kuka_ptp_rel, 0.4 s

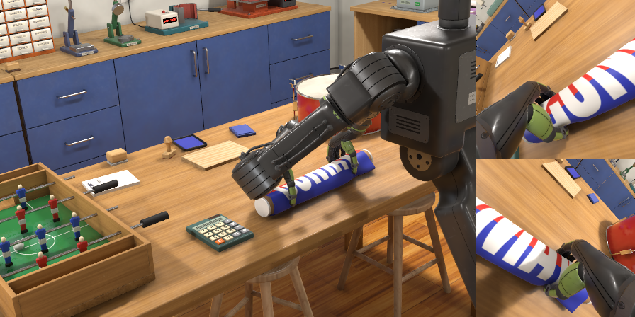R joints 43 35 -70 101 29 -73 59, 460 -118 28, -17 -1 -99, 98 9 -17, 55, tips 15 11 124, 21 80 125, 4 81 125, -13 82 122, -27 80 109. L joints 39 38 -68 107 24 -79 69, 439 147 25, -17 0 -99, -98 -10 17, 53, tips 15 -8 124, 21 -75 125, 4 -76 125, -13 -77 122, -28 -78 109. Torso joints 456. Base. Camera -843 1207 851, 75 -54 -39, -60 -79 -6

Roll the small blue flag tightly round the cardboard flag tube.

R: PTP_REL {A1 -0.05, A2 0.38, A3 0.11, A4 -0.09, A5 0.20, A6 0.37, A7 -0.29}
R: GRIP(40.3)
L: PTP_REL {A1 -0.15, A2 0.59, A3 0.15, A4 0.29, A5 0.16, A6 0.27, A7 -0.15}
L: GRIP(37.9)
